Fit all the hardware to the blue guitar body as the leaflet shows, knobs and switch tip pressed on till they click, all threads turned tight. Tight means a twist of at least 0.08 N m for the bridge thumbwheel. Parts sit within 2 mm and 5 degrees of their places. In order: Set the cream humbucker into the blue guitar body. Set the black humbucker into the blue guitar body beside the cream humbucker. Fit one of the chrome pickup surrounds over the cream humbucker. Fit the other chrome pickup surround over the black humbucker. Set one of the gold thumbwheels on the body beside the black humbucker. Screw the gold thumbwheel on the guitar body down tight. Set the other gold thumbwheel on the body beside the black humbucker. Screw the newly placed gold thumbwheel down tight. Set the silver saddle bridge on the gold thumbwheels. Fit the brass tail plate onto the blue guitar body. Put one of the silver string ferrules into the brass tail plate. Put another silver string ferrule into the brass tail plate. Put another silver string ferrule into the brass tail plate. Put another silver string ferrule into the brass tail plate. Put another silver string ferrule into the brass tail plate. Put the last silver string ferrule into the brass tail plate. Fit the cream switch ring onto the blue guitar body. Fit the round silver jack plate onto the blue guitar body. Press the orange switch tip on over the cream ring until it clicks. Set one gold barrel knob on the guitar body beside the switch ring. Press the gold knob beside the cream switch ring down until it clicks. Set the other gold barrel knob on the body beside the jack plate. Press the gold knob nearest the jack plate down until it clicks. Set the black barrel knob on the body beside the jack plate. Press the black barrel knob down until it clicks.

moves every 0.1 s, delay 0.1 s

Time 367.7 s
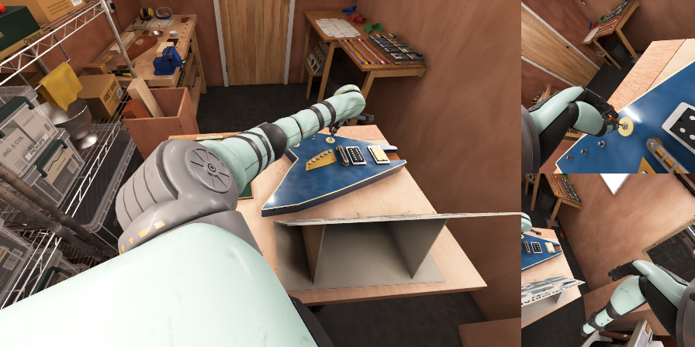C549 R568509281500600500587500550081t513490603i518589604m503590605e569479198 L565630414500600500491500400002t512467604i520454605m504452605e501586347 E560549

L498502496
L499501497
hold
hold
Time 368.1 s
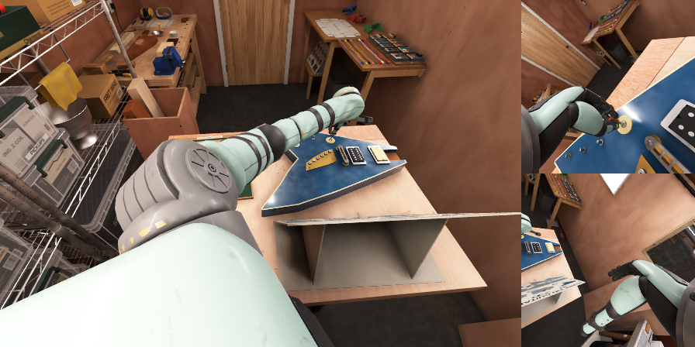C549 R568509281500600500587500550081t513490603i518589604m503590605e569479198 L564631414500600500491500400002t512467604i520454605m504452605e501587347 E560549

L500498498
L501498498
L500499499
L499500499
L499500498
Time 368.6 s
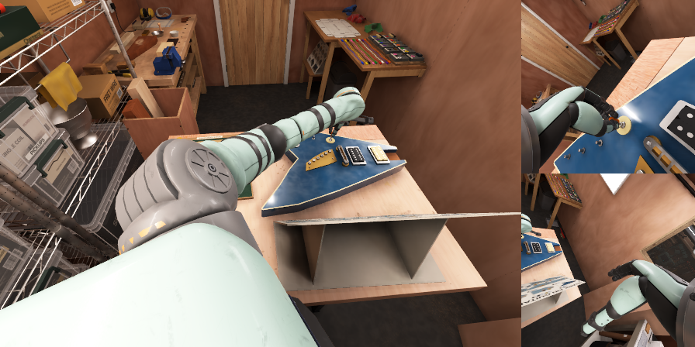C549 R568509281500600500587500550081t513490603i518589604m503590605e569479198 L565631414500600500491500400002t512467604i520454605m504452605e501587347 E560549

L499500498
L500500498
L500501498
hold
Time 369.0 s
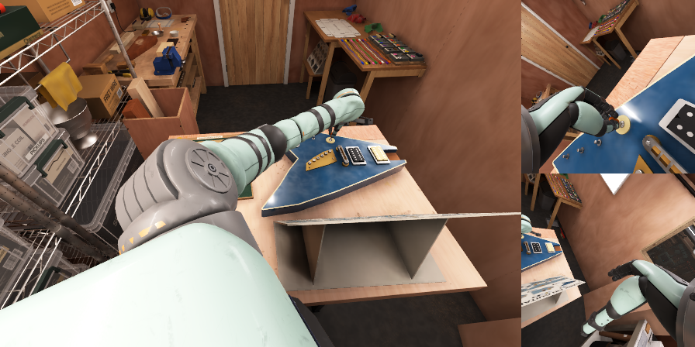C549 R568509281500600500587500550081t513490603i518589604m503590605e569479198 L565632414500600500491500400002t512467604i520454605m504452605e501587347 E560549

L500500498
hold
hold
L500500498
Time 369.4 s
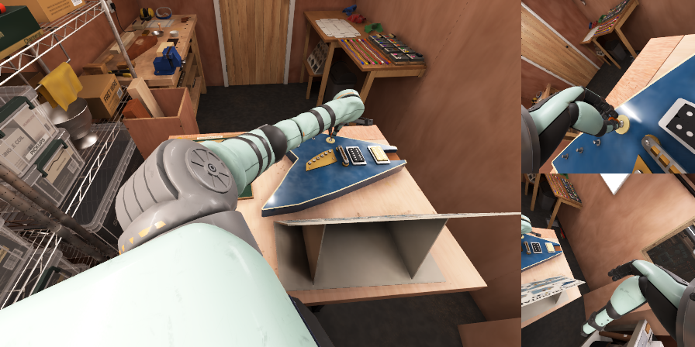C549 R569509281500600500587500550081t513490603i518589604m503590605e569479198 L565633414500600500491500400002t512467604i520454605m504452605e501587347 E560549

L500501498
L500503498
L500504498
L500504497
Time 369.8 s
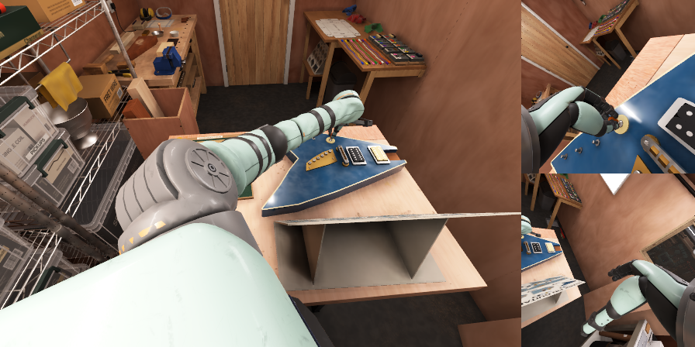C549 R569508281500600500587500550081t513490603i518589604m503590605e569479198 L565634414500600500491500400002t512467604i520454605m504452605e502587347 E560549

L500504498
L500504498
hold
hold
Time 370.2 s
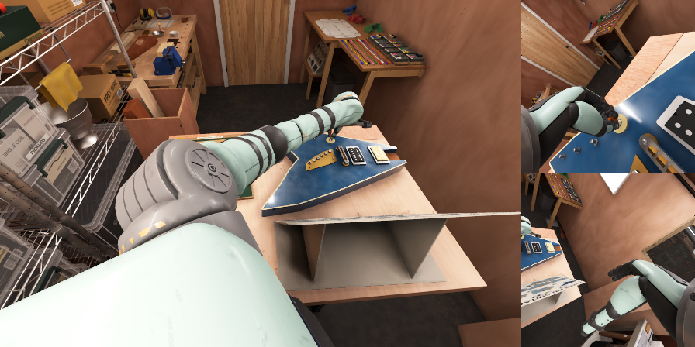C549 R569509281500600500587500550081t513490603i518589604m503590605e569479198 L565635414500600500491500400002t512467604i520455605m504452605e502587347 E560549

L500501498t501493498i499503499m500505498
L500500498t500498499i500501499m500502499
L500497498t500501500i500499500m500499500
L500493498t500501500i500499500
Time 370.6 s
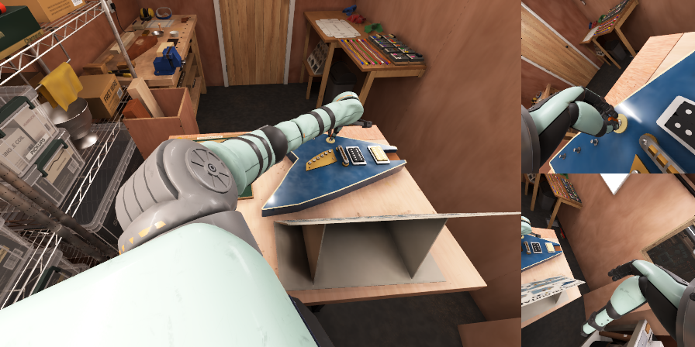C549 R569509281500600500587500550081t513490603i518589604m503590605e569479198 L565634414500600500491500400004t511469604i520454605m504451605e502587347 E560549

L500488498t500502500i500498500m500498500
L497484497500501500500t500502500i500497500m500498500
L482485491500506500500t500506500i500494500m500494500e471506507
L465488484500511500500t501511500i500488500m500489500e448513508
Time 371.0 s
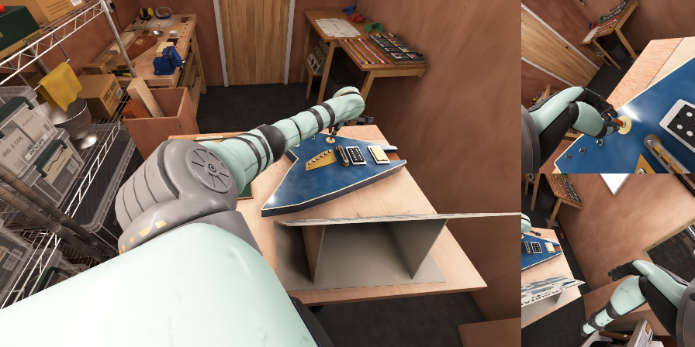C549 R568509281500600500587500550081t513490603i518589604m503590605e568479198 L561629412500600500487500401010t511471604i520451605m504448605e495588348 E560549

L454492481500514500500t501512500i500488500m501490500e437513505
L449495480500515500500m501494500
L448497479499516500500
L450497478499517500500
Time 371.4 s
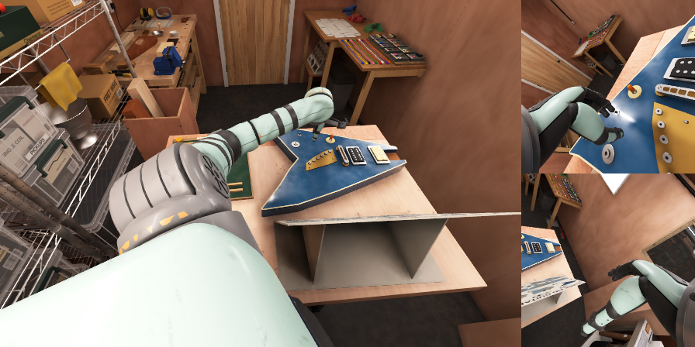C549 R568508281500600500587500550081t513490603i518589604m503590605e569479198 L541628404500600500466500406031t512482604i520439605m505438605e467592348 E560549

L450497477499517500500
L450498478499516501500t501500500
L450497478500516501500
L450497478500516500500
